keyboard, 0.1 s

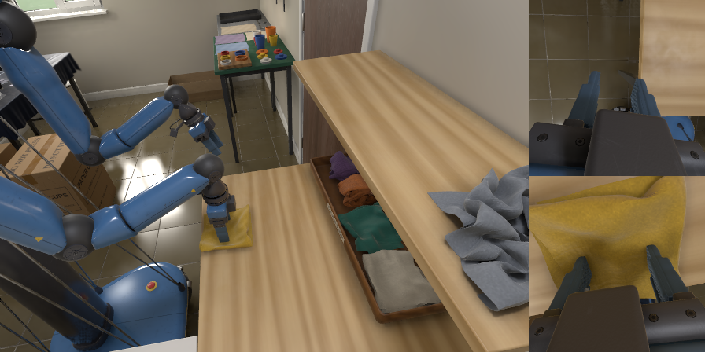R -169 653 547, 0 100 1, 6 1 -100, 70. L -214 578 852, 42 91 -1, -2 0 -100, 40. Base. Camera 668, -5 65 76, 100 8 0

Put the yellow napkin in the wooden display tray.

R> a5 s8 q1
